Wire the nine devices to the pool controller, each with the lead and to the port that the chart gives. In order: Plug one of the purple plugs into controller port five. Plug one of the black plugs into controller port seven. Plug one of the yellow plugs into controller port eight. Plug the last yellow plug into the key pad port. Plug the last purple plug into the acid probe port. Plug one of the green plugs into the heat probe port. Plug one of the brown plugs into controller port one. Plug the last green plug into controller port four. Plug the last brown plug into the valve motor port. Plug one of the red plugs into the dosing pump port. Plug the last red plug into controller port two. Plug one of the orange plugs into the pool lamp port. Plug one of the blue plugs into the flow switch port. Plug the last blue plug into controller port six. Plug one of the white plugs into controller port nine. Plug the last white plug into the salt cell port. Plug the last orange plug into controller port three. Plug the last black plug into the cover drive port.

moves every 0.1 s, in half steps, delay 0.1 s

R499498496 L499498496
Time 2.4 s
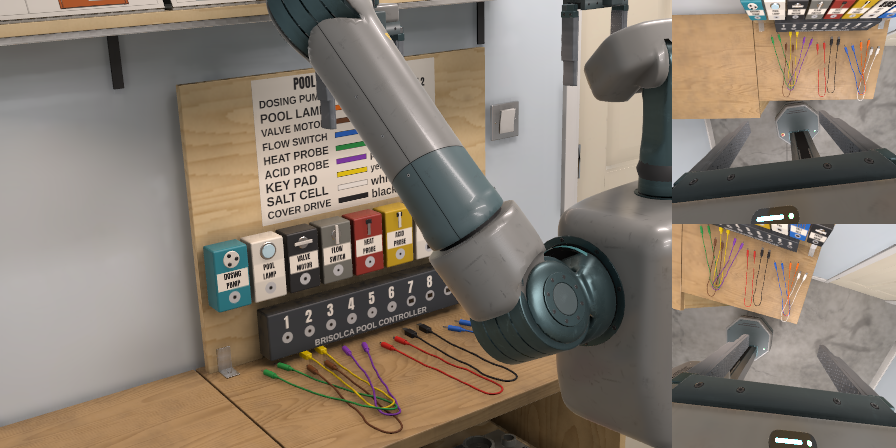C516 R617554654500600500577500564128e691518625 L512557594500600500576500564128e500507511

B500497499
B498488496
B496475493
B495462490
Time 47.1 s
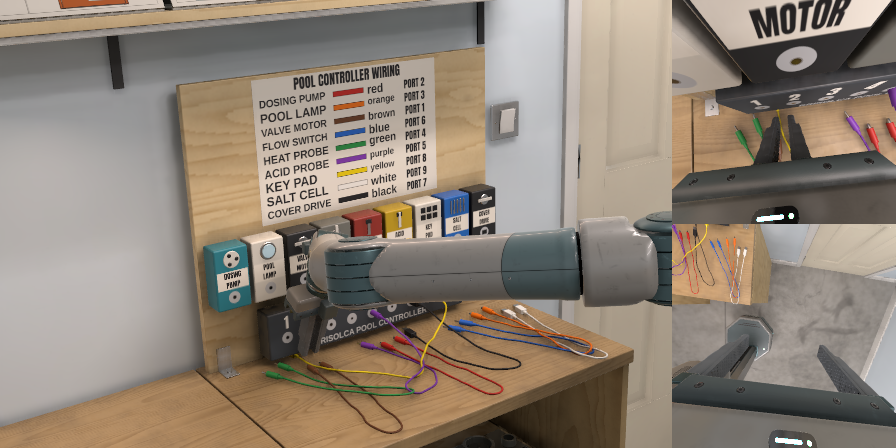C516 R694554684500600500584500554128e764518645 L479684661478590536584499554015e508605554

L502496501
hold
hold
L502498499
hold
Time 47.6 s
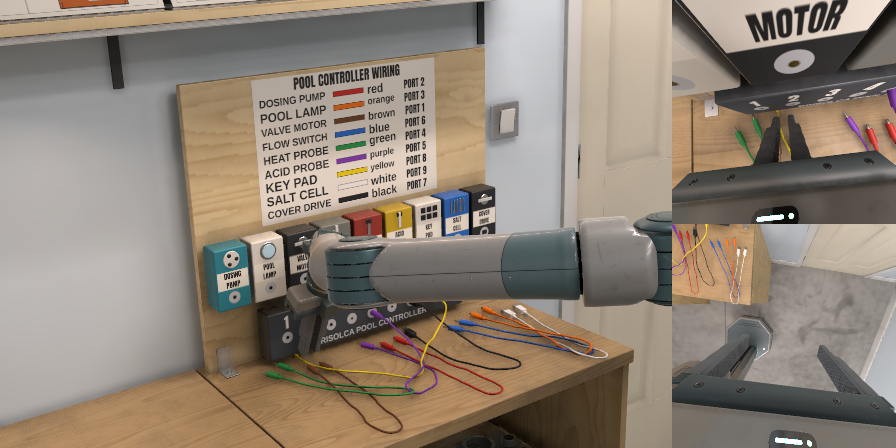C516 R694554684500600500584500554128e764518645 L479684661478590536584499554015e508605555

hold
L493510496498492501500
L482520494498488501500
L481528497498488501500
L485526500500492500500
L492516502
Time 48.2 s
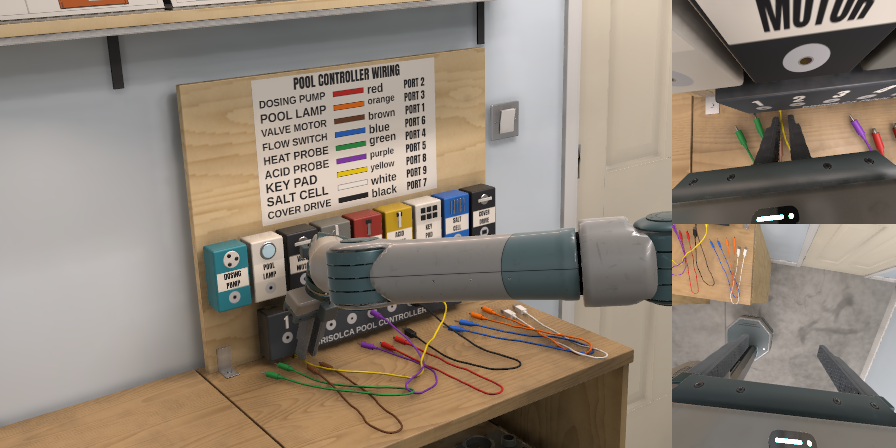C516 R694554684500600500584500554128e764518645 L477688661476591534581500558015e509607557

hold
L500500500
hold
L501498498501500502485
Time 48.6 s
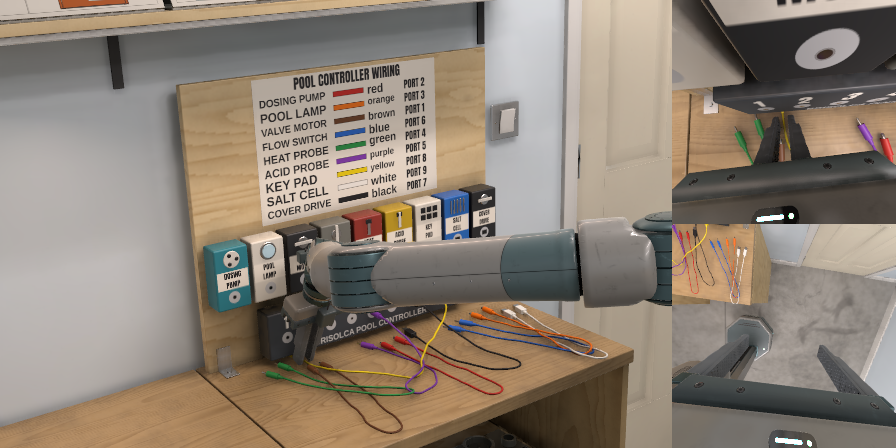C516 R694554684500600500584500554128e764518645 L476689661475591534581500559015e509607557

hold
hold
hold
hold
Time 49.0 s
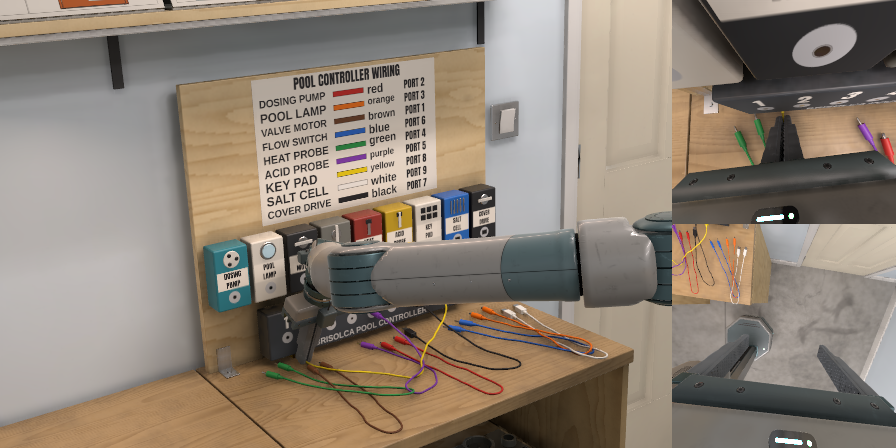C516 R694554684500600500584500554128e764518645 L476689661475590534581500559003e509608557

L507496494
L513492488
L527486483
L538480478
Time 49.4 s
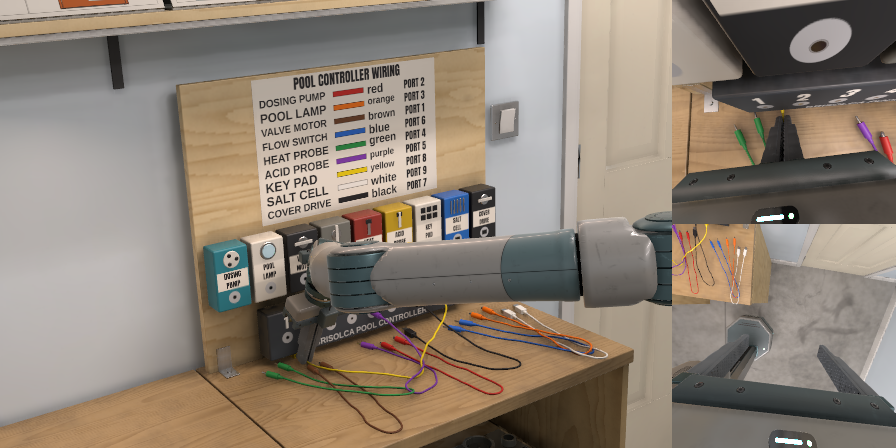C516 R694554684500600500584500554128e764518645 L477689660474590534581500559003e509607555

L548480477e492480477
L556482477e493484481
L562488478499500498500
L565494479
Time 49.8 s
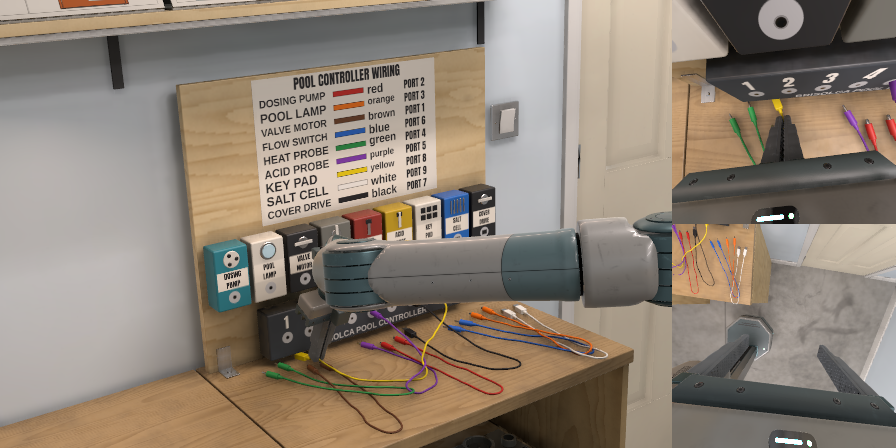C516 R694554684500600500584500554128e764518645 L485686657474590534581501559003e507605551

L563502481
L559512487
L549516489
L539516492500500500523
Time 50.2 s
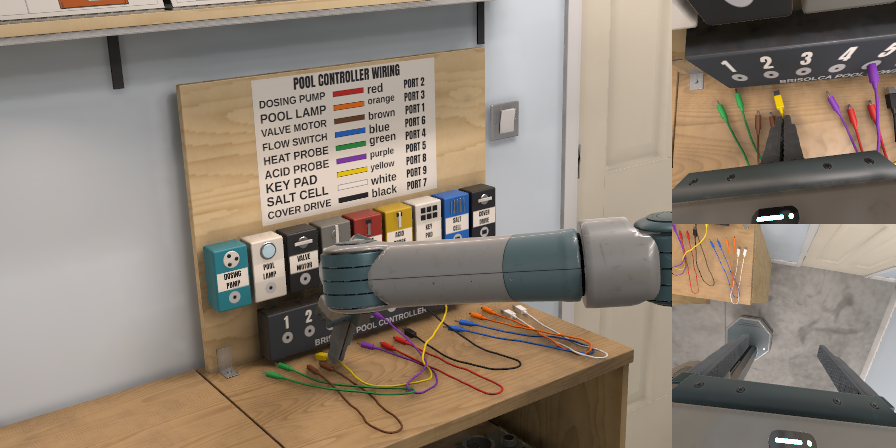C516 R694554684500600500584500554128e764518645 L495688655475591534581500559003e507605549

L526510495
hold
hold
L502498499
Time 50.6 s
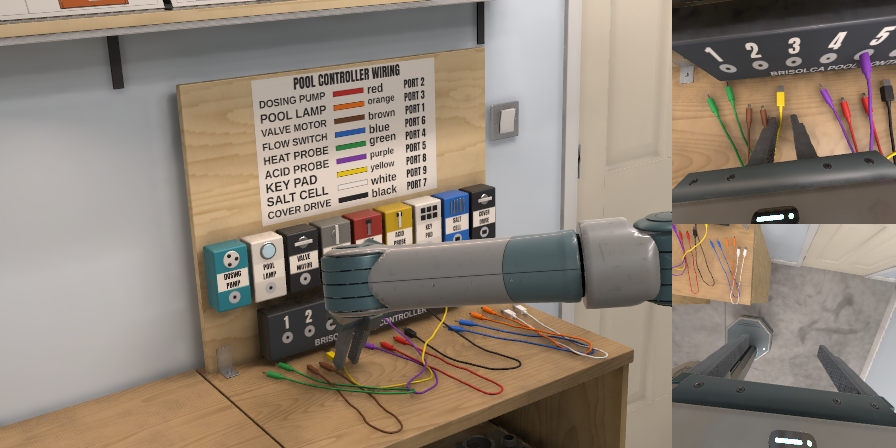C516 R694554684500600500584500554128e764518645 L498689654475590534581500559026e507606549

L495492505500502500500
L489486513500504500500
L484482519500506500500
L483480523500508500500
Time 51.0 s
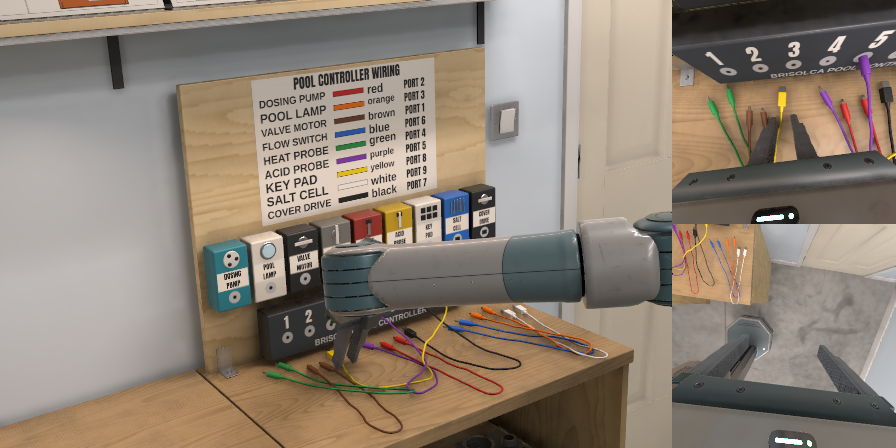C516 R694554684500600500584500554128e764518645 L497688656475591534581500558026e507606550

L483480523500508500500
L485480522500508500500
L489484515
hold
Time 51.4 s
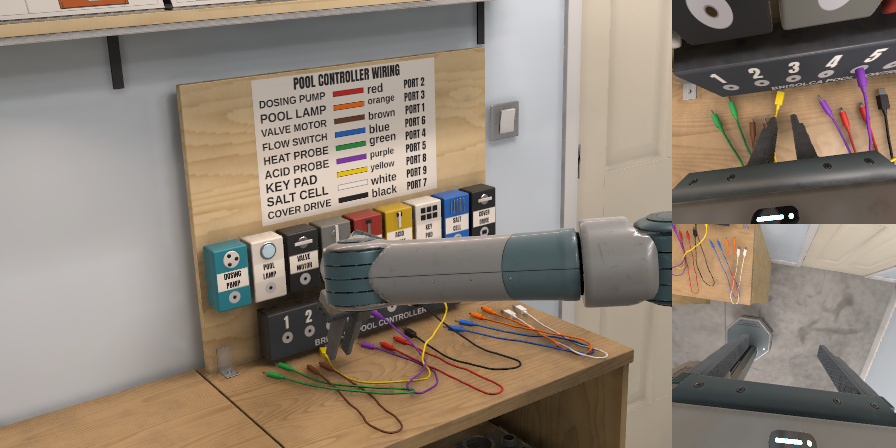C516 R694554684500600500584500554128e764518645 L494685660477591535584500554026e508605553

hold
hold
L499498498
hold
L494498500500502500491
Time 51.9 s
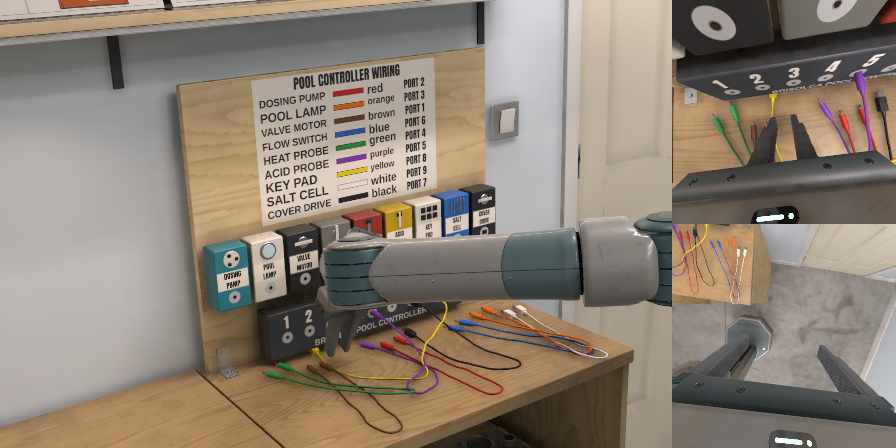C516 R694554684500600500584500554128e764518645 L493685660477591535584500554026e508605553

L486498504500508500500e502496506
L472498511500516500500e503500512
L461500516500526500500e504502515
L454504522502528499500e506508521
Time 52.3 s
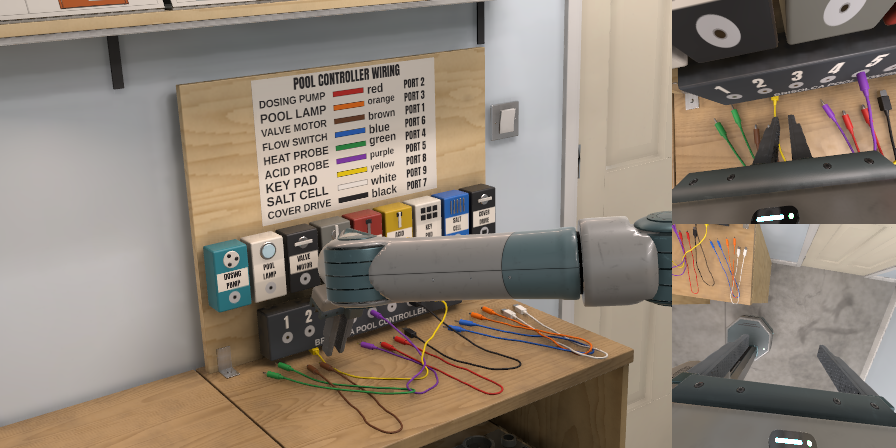C516 R694554684500600500584500554128e764518645 L490685662480591537588500548017e508604554

L458512521502524499500
L468518521502518501500
L481522515
L490518511
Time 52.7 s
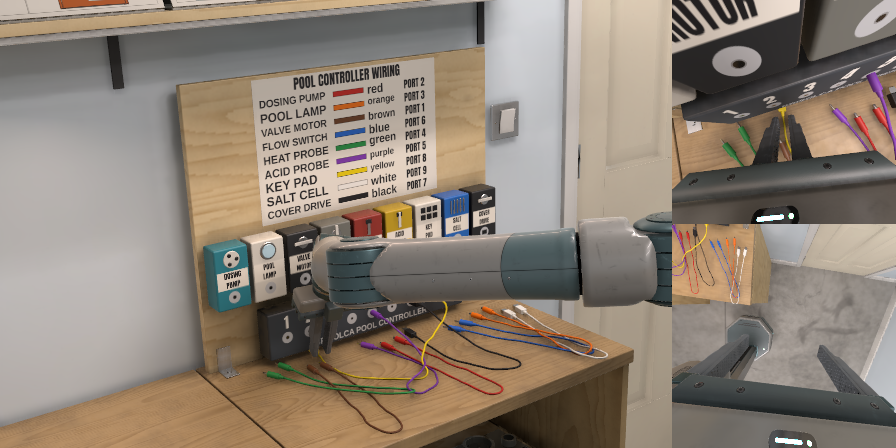C516 R694554684500600500584500554128e764518645 L484687665484591539593500537017e509606557

L497512505
L501504502500500500500
hold
hold
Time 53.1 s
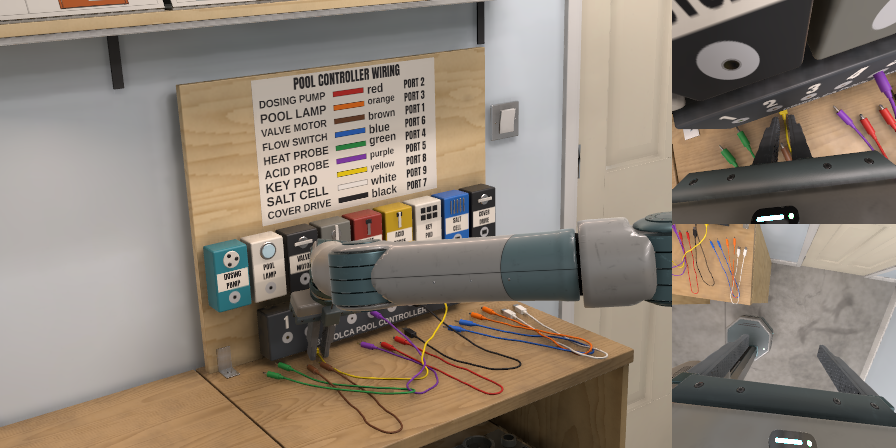C516 R694554684500600500584500554128e764518645 L483689666484591539593500537017e510607558

hold
L499498498500500500483
hold
hold
L501498498
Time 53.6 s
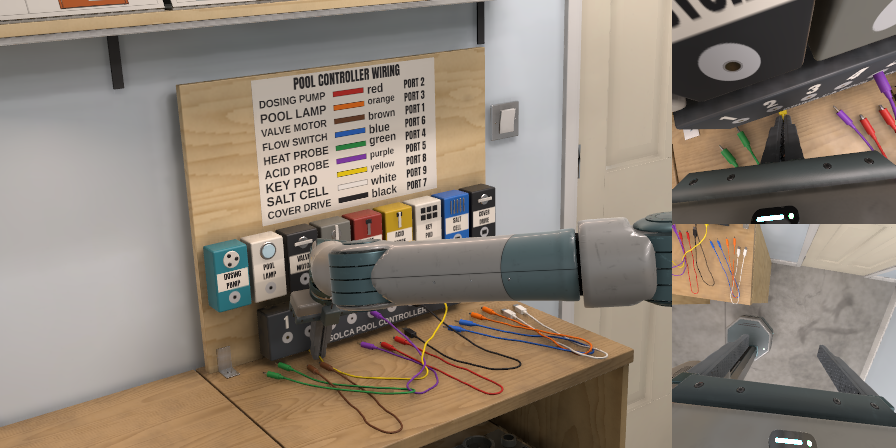C516 R694554684500600500584500554128e764518645 L483689666484591539593500537003e510607558

L505498495
L509496487
L518494475500498500500
L527490462500494500500
L533482452500488500500
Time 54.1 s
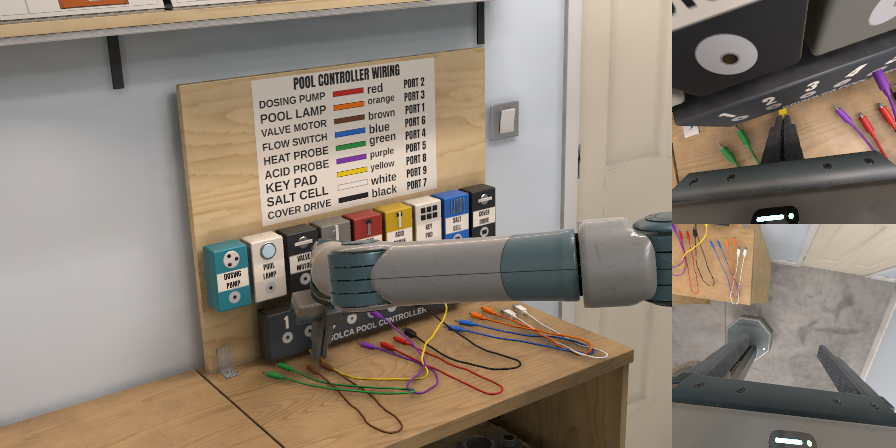C516 R694554684500600500584500554128e764518645 L484689665484591539593500537003e509607556

L533476446500478500500
L529472445500468500500
L521468447500458500500
L511470448499454498500e494480477
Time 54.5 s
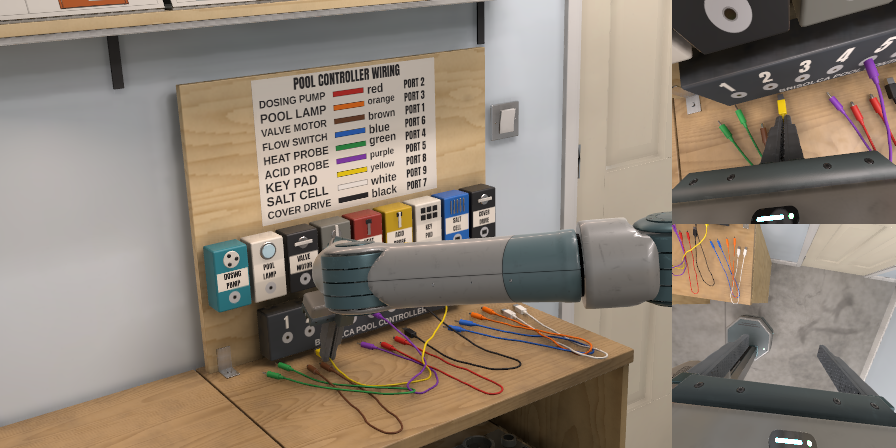C516 R694554684500600500584500554128e764518645 L489686657480590538589500546003e507605549

L498474445499450498500e495482481
L487480441500450500500e495482483
L480486437500450500500e496494478
L478488438500450500500e497498480
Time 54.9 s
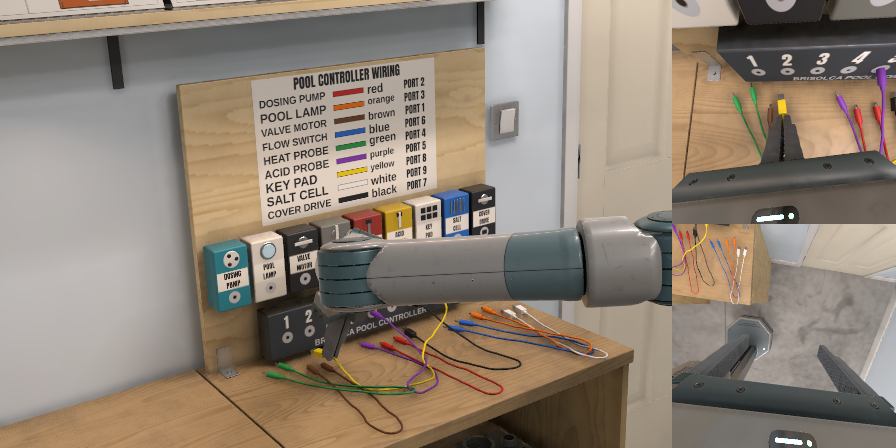C516 R694554684500600500584500554128e764518645 L490682649471591531574500568003e506602544

L476488438500450500500e497500482
L477494436498450501500e498500484
L479498435498450501500e498502484
L481502435498450501500e498502486
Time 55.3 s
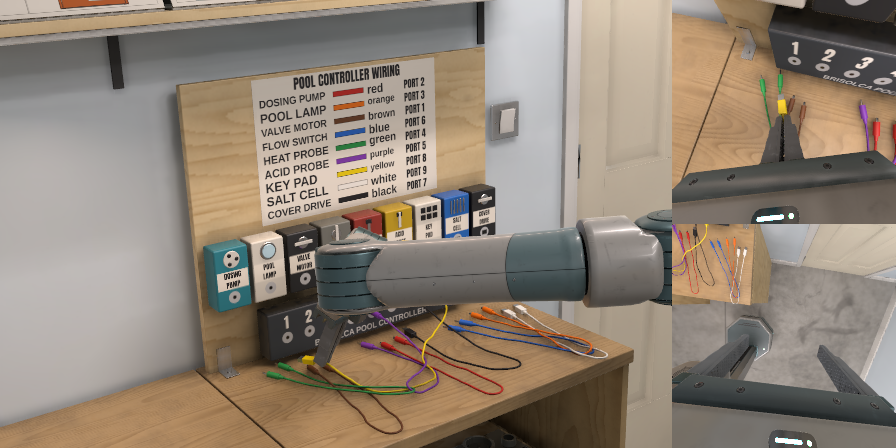C516 R694554684500600500584500554128e764518646 L486681639464590523553500585003e505601540

L482508432500450500500e498504486
L482510432500450500500e499506488
L482512432500450500500e499506488
L485516436500452500500e499508490
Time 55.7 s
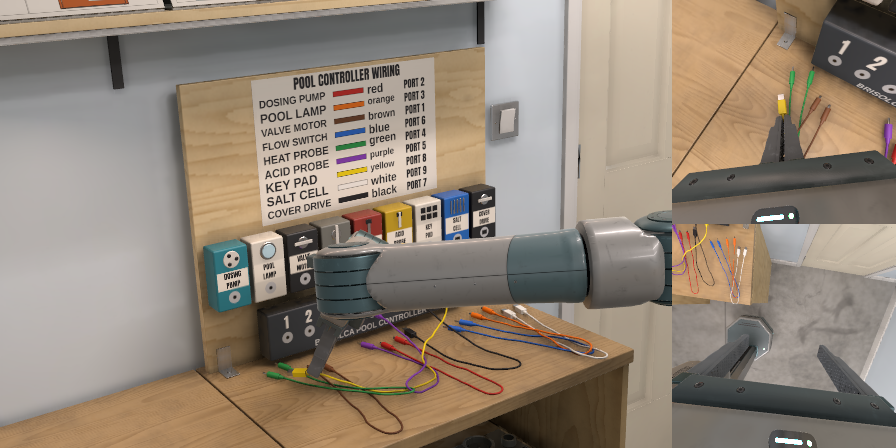C516 R694554684500600500584500554128e764518645 L482682627459591511524500597003e505602537

L488526437498456501500
L490532447498464501500
L493532458498472501500
L497524472500482500523
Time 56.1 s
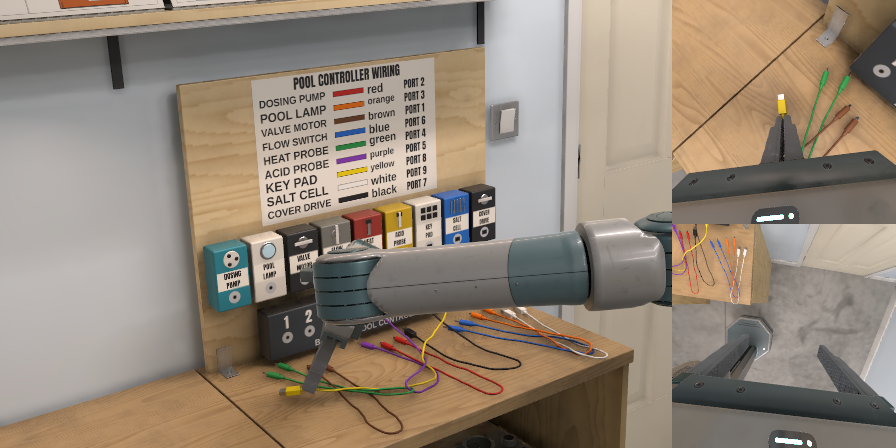C516 R694554684500600500584500554128e763518645 L480687618458591500501500600003e505604535

hold
hold
hold
L496494499
